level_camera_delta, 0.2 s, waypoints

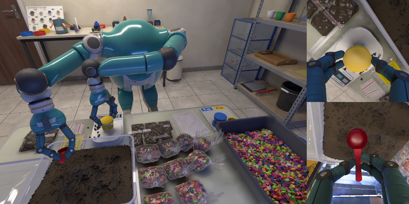R -288 416 323, 21 92 -33, 86 -2 50, 8, tips 0 -13 144, 12 13 146, -12 13 146. L -215 467 552, 7 100 -6, -57 -1 -82, 53, tips 0 35 145, 12 -35 146, -12 -35 146. Base. Camera 576, 0 56 83, 100 1 0

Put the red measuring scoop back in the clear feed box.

R500500500500500500492t500522489i500482492m500481491 L501503498505500507485t500486497i500511498m500512498 B500500500
